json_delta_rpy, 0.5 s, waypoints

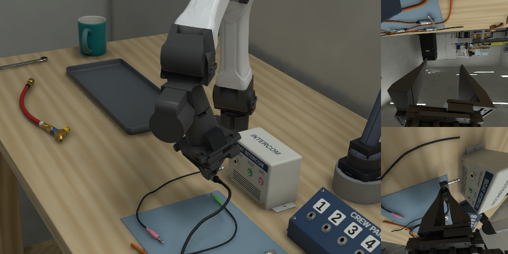R 256 -137 54, -32 21 -93, -94 6 33, 12. L 271 318 126, 93 -17 -32, 26 94 24, 75. Camera 877 617 639, -54 -71 -45, -81 59 4

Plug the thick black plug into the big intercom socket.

{"right": {"position": {"x": -14.3, "y": 2.8, "z": 6.3}, "rotation": {"roll": -0.1, "pitch": -0.1, "yaw": 1.6}, "grip": 0.03}, "left": {"position": {"x": 0.0, "y": 0.0, "z": -0.1}}}
